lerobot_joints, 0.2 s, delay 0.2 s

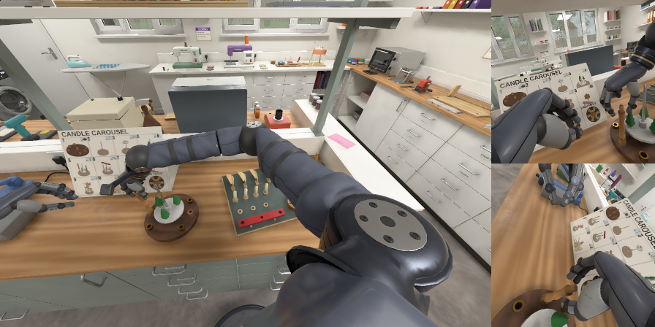R joints 82 21 -91 82 59 -55 43, 636 -6 148, 0 1 -100, 89 45 0, 32, tips 15 23 125, 24 71 125, 7 71 125, -10 41 65, -21 38 58. L joints 64 32 -53 52 122 -61 -42, 685 152 212, -9 -62 -78, -69 60 -40, 5, tips 15 -37 125, 21 -57 126, 4 -57 126, -12 -57 122, -28 -60 109. Torso joints 780. Base. Head -41 43. Camera 113 -55 637, 55 -48 -68, -66 -75 0
{"right_j1.pos": 81.6, "right_j2.pos": 21.4, "right_j3.pos": -91.2, "right_j4.pos": 81.7, "right_j5.pos": 58.5, "right_j6.pos": -55.0, "right_j7.pos": 43.0, "right_grip.pos": 34, "right_thumb_x.pos": 14.8, "right_thumb_y.pos": 23.4, "right_thumb_z.pos": 124.7, "right_index_x.pos": 23.9, "right_index_y.pos": 70.8, "right_index_z.pos": 125.2, "right_middle_x.pos": 6.8, "right_middle_y.pos": 70.8, "right_middle_z.pos": 125.2, "right_ring_x.pos": -9.8, "right_ring_y.pos": 40.9, "right_ring_z.pos": 64.6, "right_little_x.pos": -21.1, "right_little_y.pos": 38.5, "right_little_z.pos": 58.1, "left_j1.pos": 64.3, "left_j2.pos": 32.3, "left_j3.pos": -52.8, "left_j4.pos": 51.6, "left_j5.pos": 121.8, "left_j6.pos": -61.3, "left_j7.pos": -41.5, "left_grip.pos": 5, "left_thumb_x.pos": 15.0, "left_thumb_y.pos": -37.1, "left_thumb_z.pos": 124.5, "left_index_x.pos": 21.0, "left_index_y.pos": -56.6, "left_index_z.pos": 125.5, "left_middle_x.pos": 4.1, "left_middle_y.pos": -57.0, "left_middle_z.pos": 125.6, "left_ring_x.pos": -12.5, "left_ring_y.pos": -57.5, "left_ring_z.pos": 121.9, "left_little_x.pos": -27.8, "left_little_y.pos": -59.8, "left_little_z.pos": 109.3, "t1.pos": 780.4, "forward.pos": 0.0, "left.pos": 0.0, "turn_left.pos": 0.0, "pan.pos": -41.4, "tilt.pos": 43.0}

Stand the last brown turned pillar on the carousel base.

{"right_j1.pos": 86.1, "right_j2.pos": 23.3, "right_j3.pos": -89.1, "right_j4.pos": 75.4, "right_j5.pos": 68.4, "right_j6.pos": -55.3, "right_j7.pos": 31.7, "right_grip.pos": 45, "right_thumb_x.pos": 14.9, "right_thumb_y.pos": 17.8, "right_thumb_z.pos": 124.7, "right_index_x.pos": 23.9, "right_index_y.pos": 75.7, "right_index_z.pos": 125.1, "right_middle_x.pos": 6.7, "right_middle_y.pos": 75.6, "right_middle_z.pos": 125.2, "right_ring_x.pos": -9.8, "right_ring_y.pos": 40.0, "right_ring_z.pos": 65.9, "right_little_x.pos": -21.1, "right_little_y.pos": 38.9, "right_little_z.pos": 59.2, "left_j1.pos": 64.5, "left_j2.pos": 32.3, "left_j3.pos": -52.8, "left_j4.pos": 51.7, "left_j5.pos": 121.7, "left_j6.pos": -61.3, "left_j7.pos": -41.3, "left_grip.pos": 5, "left_thumb_x.pos": 14.7, "left_thumb_y.pos": -36.3, "left_thumb_z.pos": 125.1, "left_index_x.pos": 21.0, "left_index_y.pos": -56.8, "left_index_z.pos": 125.6, "left_middle_x.pos": 4.1, "left_middle_y.pos": -57.1, "left_middle_z.pos": 125.6, "left_ring_x.pos": -12.5, "left_ring_y.pos": -57.4, "left_ring_z.pos": 121.9, "left_little_x.pos": -27.8, "left_little_y.pos": -59.0, "left_little_z.pos": 109.3, "t1.pos": 778.5, "forward.pos": 0.0, "left.pos": 0.0, "turn_left.pos": 0.0, "pan.pos": -41.3, "tilt.pos": 43.0}
